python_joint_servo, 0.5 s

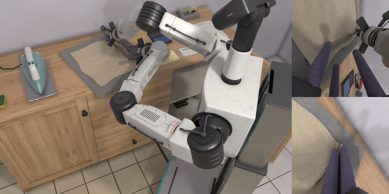R joints 116 -11 -35 89 152 -17 -13, 789 -497 834, 66 -39 -64, 55 -32 77, 9. L joints 75 -15 89 81 -5 87 142, 576 -374 872, 74 -38 -55, 49 -26 83, 58. Torso joints 646. Camera 101 748 1855, 22 -63 -74, -94 -35 2
right.servo_j([2.031, -0.196, -0.616, 1.559, 2.647, -0.304, -0.227])
right.gripper.move(0.009)
left.servo_j([1.304, -0.268, 1.556, 1.419, -0.090, 1.522, 2.474])
left.gripper.move(0.058)
torso.move(0.646)

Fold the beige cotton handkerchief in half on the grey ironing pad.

right.gripper.move(0.007)
left.servo_j([1.285, -0.297, 1.518, 1.394, -0.168, 1.530, 2.538])
